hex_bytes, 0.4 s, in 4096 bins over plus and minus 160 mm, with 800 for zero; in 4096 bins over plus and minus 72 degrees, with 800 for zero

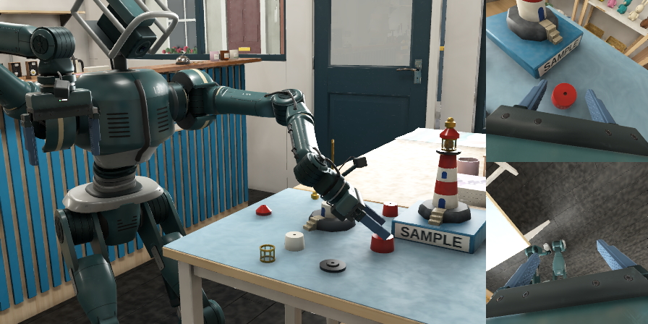R -351 223 1016, 0 100 0, -80 0 -59, 110. L 302 444 1154, 76 64 -9, -11 0 -99, 74. Base. Camera 497, -1 24 97, 100 3 0

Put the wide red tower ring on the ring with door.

80080080080080080000070680190E80B7FD7F753C800800800
